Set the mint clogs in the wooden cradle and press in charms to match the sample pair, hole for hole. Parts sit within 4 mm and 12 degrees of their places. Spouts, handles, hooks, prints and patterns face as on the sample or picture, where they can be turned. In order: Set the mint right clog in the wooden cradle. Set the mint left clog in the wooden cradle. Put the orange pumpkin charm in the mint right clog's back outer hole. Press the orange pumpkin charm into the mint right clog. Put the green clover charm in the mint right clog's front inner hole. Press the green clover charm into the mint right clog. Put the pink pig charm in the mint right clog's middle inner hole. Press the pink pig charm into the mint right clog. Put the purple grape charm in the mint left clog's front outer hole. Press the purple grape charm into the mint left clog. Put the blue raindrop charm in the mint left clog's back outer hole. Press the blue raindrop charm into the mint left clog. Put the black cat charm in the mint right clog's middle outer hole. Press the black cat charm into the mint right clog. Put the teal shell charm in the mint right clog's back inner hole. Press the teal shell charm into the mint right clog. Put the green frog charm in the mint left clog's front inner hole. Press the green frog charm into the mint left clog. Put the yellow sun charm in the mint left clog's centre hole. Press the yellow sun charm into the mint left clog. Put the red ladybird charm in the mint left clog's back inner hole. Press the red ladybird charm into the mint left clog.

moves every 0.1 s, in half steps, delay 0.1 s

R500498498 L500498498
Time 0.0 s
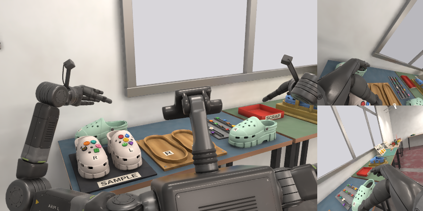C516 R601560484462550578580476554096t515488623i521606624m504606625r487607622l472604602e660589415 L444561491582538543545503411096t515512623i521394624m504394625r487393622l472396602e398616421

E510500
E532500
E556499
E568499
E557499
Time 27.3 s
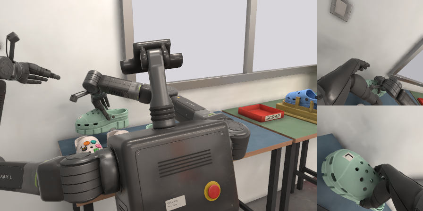C516 R432595549535591520452500588080t516501624i521595625m505596625r487598622l472593608e503566502 L396540497573538557561503421096t515512623i521394624m504394625r487393622l472396602e372594415

R594428482500462500500e622474551
R598440481500458500500t499522500m499494500r500497500e624486546
R598456479498458500500e626500538
R600466479498456500500e623510531
R600476481500458500500e622518523
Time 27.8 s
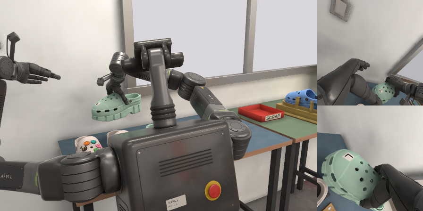C516 R452578546527591530427499569080t516501624i521595625m504596625r487598622l472593608e532558513 L396540497573538557561503421096t515512623i521394624m504394625r487393622l472396602e372594415

R602480481500458500500e615532518
R600486481498458500500e610540511
R600490481498456500500e611536501
R600494481498456500500
R602498481500458500500
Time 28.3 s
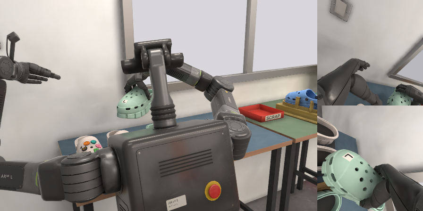C516 R475574542515591538408499539080t516501624i521595625m504596625r487598622l472593608e560564516 L396540497573538557561503421096t515512623i521394624m504394625r487393622l472396602e372594415

R600500483500458502500
R600504483498458500500
R599506485498458500500
R600510483498456500500
R600518483500456500500
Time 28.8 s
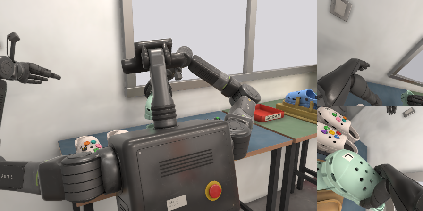C516 R498575538501591541400499505080t516501624i521595625m504596625r487598622l472593608e585573511 L397540497573538557561503421096t515512623i521394624m504394625r487393622l472396602e372594415

R600524483500456500500
R597536485500458500500
R596550484498458500500
R585570485498464500500t498522500i501489501m499494500r501496501
R569582488498470500500
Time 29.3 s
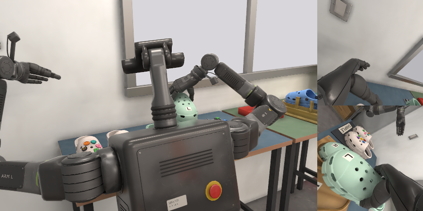C516 R521582534486591539405499470080t516501624i521595625m504596625r487598622l472593608e605582498 L397540497573538557561503421096t515512623i521394624m504394625r487393622l472396602e372594415

R544582491498482500500
R523572495500490500500
R509554497
R502538498
R501518496
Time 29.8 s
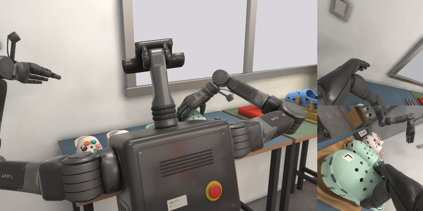C516 R530600533480591536410498456080t515500624i521594625m504597625r488598622l472593608e617585486 L397540497573538557561503421096t515512623i521394624m504394625r487393622l472396602e372594415

hold
R500498498
hold
hold
Rt500522500r500497500
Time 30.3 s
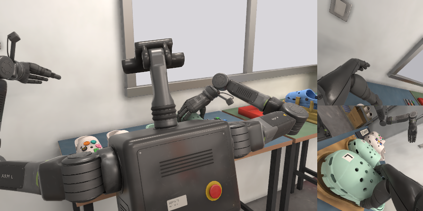C516 R531603533481591536410498456080t515500624i521594625m504597625r488598622l472593608e617586485 L397540497573538557561503421096t515512623i521394624m504394625r487393622l472396602e372594415

hold
R499496496
hold
hold
R498496498
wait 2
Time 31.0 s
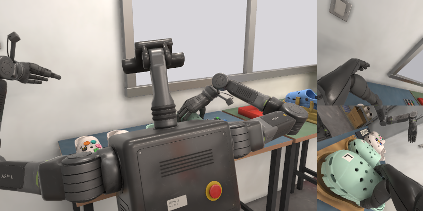C516 R530603532481591536410498456080t515500624i521594625m504597625r487598622l472593608e617586485 L397540497573538557561503421096t515512623i521394624m504394625r487393622l472396602e372594415

R501500496498498498500
R501504494497496495500
R501506496t501522500r501496501
R500506498
R500508498
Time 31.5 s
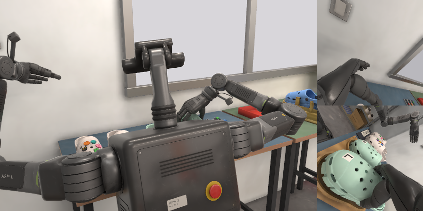C516 R530605532482592534411499455080t515500624i521594625m504596625r488598622l472593608e617586486 L397540497573538557561503421096t515512623i521394624m504394625r487393622l472396602e372594415

R501512496
R501516496
R500518498m498494500r500498500
R500516498
R500514498
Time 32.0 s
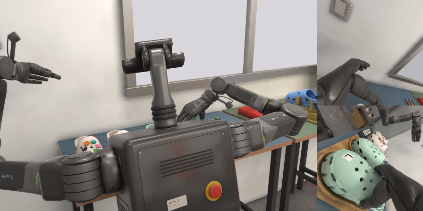C516 R530609532482592535411499455080t516500624i521594625m504597625r488598622l472593608e617586485 L397540497573538557561503421096t515512623i521394624m504394625r487393622l472396602e372594415

hold
hold
R500500498r501496501
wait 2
Rt500511501i500495501m500497501r500498500
Rt500501500i500500501m500500501r500500499
Rt500499500i500501500m500501500r500501500l500501500
Rt500499500i500501500m500501500r500502500l500502499
Rt500499500i500501499m500502499r500503500l500503499
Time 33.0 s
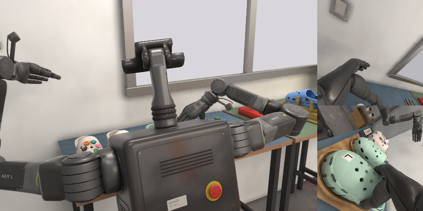C516 R530610532482592535411499455084t515498624i521596626m504598626r487599622l472593608e618586485 L397540497573538557561503421096t515512623i521394624m504394625r487393622l472396602e372594415

R500500498t500498500i500502500m500503500r500503500l500504498
Rt500491499i500505500m500508500r500506500l499510495
Rt500490499i500506500l499510495
Ri500506499
Rt500498500
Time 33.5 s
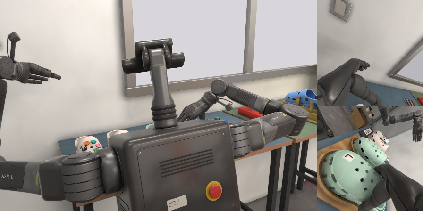C516 R530610532482592534411499455096t515488623i521604625m504606626r487606622l472600604e618586485 L397540497573538557561503421096t515512623i521394624m504394625r487393622l472396602e372594415

hold
Rl500502499
R500494498
R500488498
R500478498
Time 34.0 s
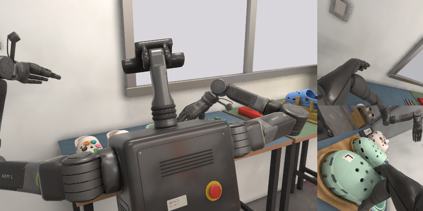C516 R530610532482592534411499455096t515488623i521606624m504606625r487606622l472604602e618586485 L397540497573538557561503421096t515512623i521394624m504394625r487393622l472396602e372594415

R500466498
R500448498e490492515
R500432498e482490524
R500422498e480486525
R498422498e475492531
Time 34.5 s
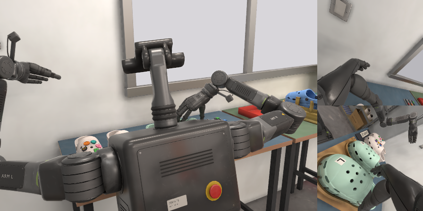C516 R530600532482592535411499455096t515488623i521606624m504606625r487606622l472604602e616585487 L397540497573538557561503421096t515512623i521394624m504394625r487393622l472396602e372594415

R498432500e478490527
R500454498
R500476498
R500488498
hold
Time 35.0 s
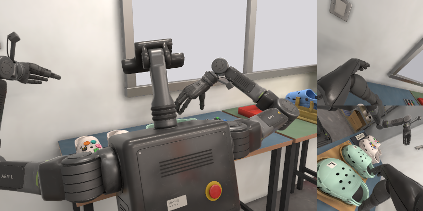C516 R530588532482592534411499455096t515488623i521606624m504606625r487606622l472604602e612583492 L397540497573538557561503421096t515512623i521394624m504394625r487393622l472396602e372594415

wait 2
Rm500499500
Ri499500500m500483499r500492501l500499501
Ri496500500m501456487r500462496l502480507
Ri495500500m502444463r502438471l505448498
Rm502461456r503449450l507439471
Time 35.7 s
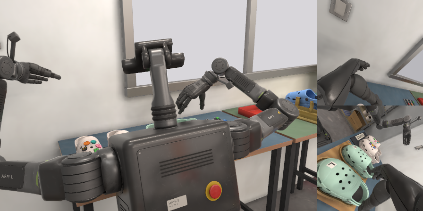C516 R530588532482592534411499455086t515488623i518605624m504572618r487578620l473590608e612583492 L397540497573538557561503421096t515512623i521394624m504394625r487393622l472396602e372594415

Rm502483469r502476452l505461452
Rl502488465
Rm500499493r500500492l500501484
hold
Rt500507502i499498501r500500499l500501497
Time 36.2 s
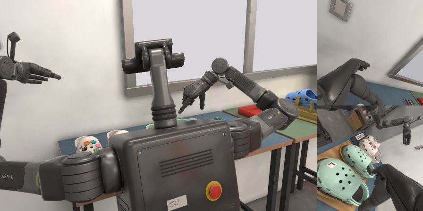C516 R530588532482592534411499455071t515488623i516604624m506544576r490540567l479539562e612583492 L397540497573538557561503421096t515512623i521394624m504394625r487393622l472396602e372594415

R495492509t500512501i499492501
R486486522t500515500i500488501
R475478541t500511497i500488496
R470476550t500509492i500490491
R470476548t501511485i501489484
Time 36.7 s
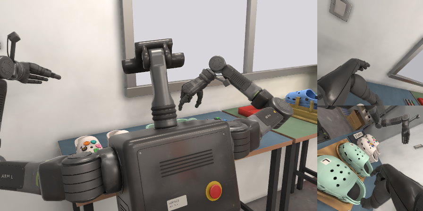C516 R527585537482592534411499455046t515505623i515588623m506544574r490540566l478539560e608583496 L397540497573538557561503421096t515512623i521394624m504394625r487393622l472396602e372594415

R478482535t500509486i501489487
R487488518t501510490i501490492
Rt500504496i500497497
R500498500t500503498i500497499
hold
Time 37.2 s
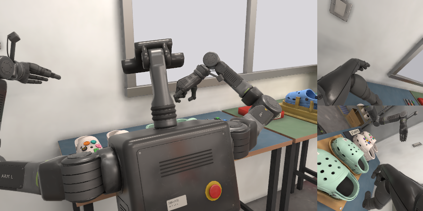C516 R523583544482592534411499455025t516519607i516574608m506544574r490540566l478539560e600582503 L397540497573538557561503421096t515512623i521394624m504394625r487393622l472396602e372594415

Rt500508498i501491497m500500498r500501498l501500498
Rt501503500i500499500m500499500r500501500l501500500 B500499500
Rt501506499i501494498m500500499r500500499l500500499 B498494502
Rt500498501i499503501r500500501 B496485505
Rt500498501m500500501l500500501 B493474509
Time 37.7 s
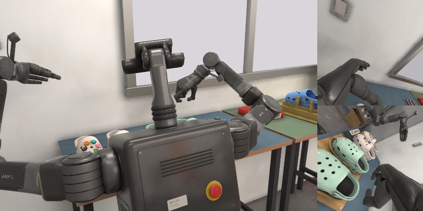C516 R523583544482592534411500454016t517525605i517568606m506544573r490540565l479539559e601582503 L397540497573538558561503421096t515512623i521394624m504394625r487393622l472396602e373594415

Rm500500501 B490464512
Ri500501501 B488455514
B486448516
B485442518
B484437520
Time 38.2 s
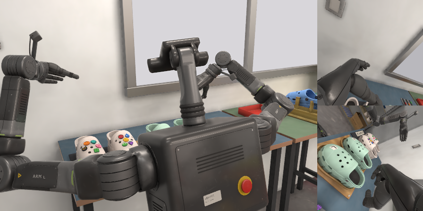C516 R539583549480592534413499450020t517522606i517571608m506544574r490540566l478539560e616582511 L415540495570538561565503424096t515512623i521394624m504394625r487393622l472396602e392594413

B483433522
B482431523
B482431523
B482433522
B483434521
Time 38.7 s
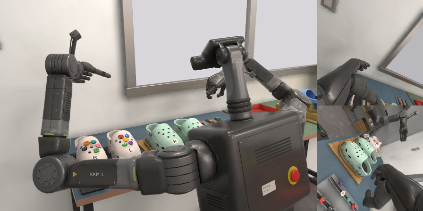C516 R562583558477592532418499443020t517522606i517571608m506544574r490540566l478539560e641582526 L443540495564538566571503430096t515512623i521394624m504394625r487393622l472396602e426594411

B484439519
B486445517
B487451516
B489459514
B491468511
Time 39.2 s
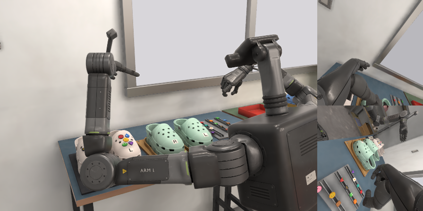C516 R581583568475592530421499438020t517522606i517571608m506544574r490540566l478539560e663582541 L466540497560538570575503434096t515512623i521394624m504394625r487393622l472396602e456594412

B494479507
B497488504
hold
hold
hold
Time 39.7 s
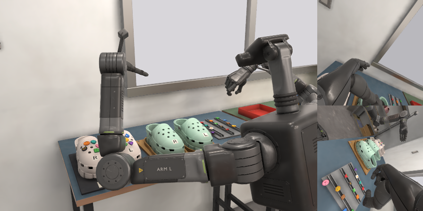C516 R586583571475592530423499437020t517522606i517571608m506544574r490540566l478539560e669582547 L472540497559538572577503436096t515512623i521394624m504394625r487393622l472396602e466594412

hold
hold
hold
hold
hold
hold
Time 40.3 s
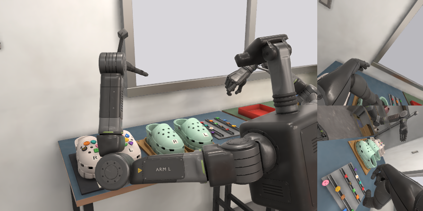C516 R586583571475592530423499437020t517522606i517571608m506544574r490540566l478539560e670582547 L472540497559538572577503436096t515512623i521394624m504394625r487393622l472396602e466594412

R494502504496500499500
R484508513492502499500
R469518524484504498500e464496516
R457526533480506497500e454488519
R449532543477506493500e443488519
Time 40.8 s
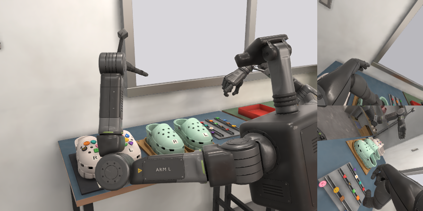C516 R582586574476594523422496438020t517522606i517571608m506544574r490540566l478539560e666582548 L472540497559538572577503436096t515512623i521394624m504394625r487393622l472396602e466594412

R443540547476510491500e432484521
R442546550475512488500e424484520
R442550550477516487500e423482517
R448546551480516486500e420476514
R456540547486518486500e425478510
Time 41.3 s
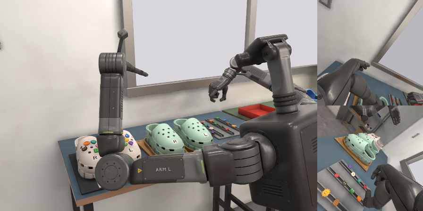C516 R569597585487599505416491447020t517522606i517571608m506544574r490540566l478539560e651579553 L472540497559538572577503436096t515512623i521394624m504394625r487393622l472396602e466594412

R466534545491518486500e429478505
R475526537496516488500e441482503
R482516530498512489500e449484498
R491510518500508494500e465490501
R496504509
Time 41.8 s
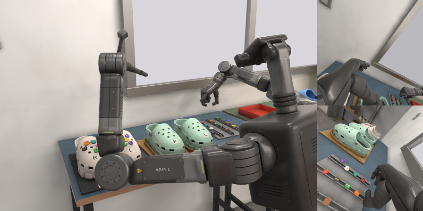C516 R562604594498600499409497458020t517522606i517571608m506544574r490540566l478539560e636574554 L472540497559538572577503436096t515512623i521394624m504394625r487393622l472396602e466594412

R501500503500502500500
R501498498500502500500
hold
R501498498
R503496499t500502500i500498500
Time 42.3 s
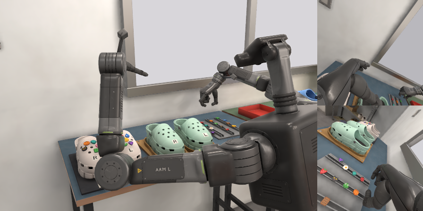C516 R561604595498600499408498460020t517522606i517571608m506544574r490540566l478539560e634573554 L472540497559538572577503436096t515512623i521394624m504394625r487393622l472396602e466594412

R507492498t500503499i500497499l500500499
R511488498t500501500i500498500
R513514501t500503499i500497499
R511546500500502500500t501508498i501492497m500500497r500500497l501500498
R508572501t500500501i500501500m500500501r500500501l501500500
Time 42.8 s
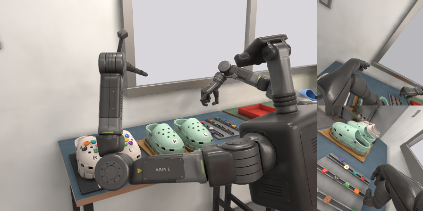C516 R563605595498600499408498460015t517526606i517568607m506544574r490540566l478539559e635573554 L472540497559538572577503436096t515512623i521394624m504394625r487393622l472396602e466594412

R504572500t500498501m500500501r500500501
R503560499t500496501i499504502
R501542496e504516500
R501520496502500501500
hold
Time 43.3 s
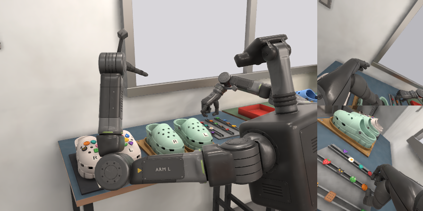C516 R563620595498600499408498461016t517525606i517569608m506543574r490540566l479539559e639581554 L472540497559538572577503436096t515512623i521394624m504394625r487393622l472396602e466594412

hold
hold
R503510499500496500500
R503520499498494499500
R503528499
R500522500
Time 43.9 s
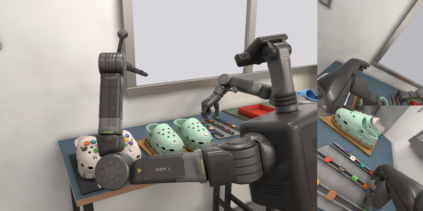C516 R564622595499600499409498459016t517525606i517569608m506543574r490540566l479539559e639582554 L472540497559538572577503436096t515512623i521394624m504394625r487393622l472396602e466594412

R501514498500498500500
hold
hold
hold
R501496498t501505500i501495500
R501494498
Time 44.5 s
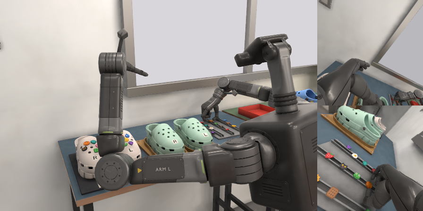C516 R564626595499600499409498458016t517525606i517569608m506543574r490540566l479539559e638583554 L472540497559538572577503436096t515512623i521394624m504394625r487393622l472396602e466594412

Rt500504500i500495500
Ri501495500
Rt500501500i501495500
Rt500502500i501495500
Rt500503500i500495500
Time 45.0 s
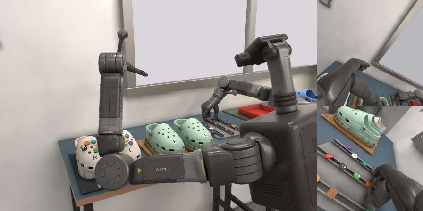C516 R564625595499600499409498458007t517530606i518561608m506543574r490540566l479539559e638583554 L472540497559538572577503436096t515512623i521394624m504394625r487393622l472396602e466594412

Rt500500499i500498499
Rt500502498i500497497m500500498r500500498l500500498
R501490496m500500497r500500497
R501476496t501504499i501496498m500500497r500500497l500500497
R500454496502502501500m500500497r500500497
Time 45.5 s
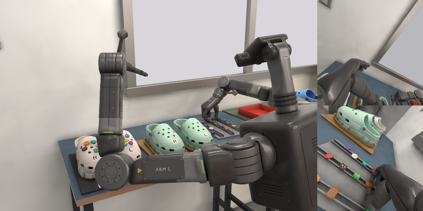C516 R564625595499600499409498458006t517530606i518560608m506544572r490540564l479540558e638583554 L472540497559538572577503436096t515512623i521394624m504394625r487393622l472396602e466594412

R498434493501506503500t500503498m500500497r500500497l500500498
R490420481503514503500m500500497l500501498e519464496
R477410461502524505500
R462414438504534506500m500501498r500501499l500501499
R451426421503540508500
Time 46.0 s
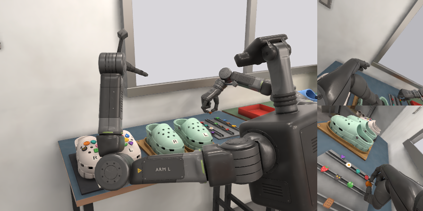C516 R562610592497600500406497465006t518531607i518561609m506544568r490540560l478540554e642576554 L472540497559538572577503436096t515512623i521394624m504394625r487393622l472396602e466594412

R444444412505542508500
R439458408505542510500e523468492
R438468405505542510500e507462492
R437474403505542510500e492458493
R438478401505542508500e474458494
